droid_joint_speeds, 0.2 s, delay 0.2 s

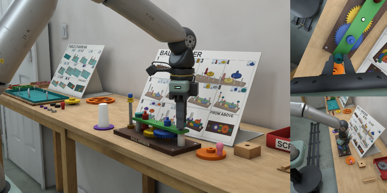R joints 23 29 14 94 -8 59 -133, 564 -115 81, 0 0 -100, 80 60 0, 25. Torso joints 392. Base. Camera -97 -842 328, 59 79 -17, 80 -60 -1

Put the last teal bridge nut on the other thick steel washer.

[-0.33, -0.02, -0.45, 0.00, 0.26, -0.01, 2.02, 1.00, 0.000, 0.000, 0.000, 0.00]
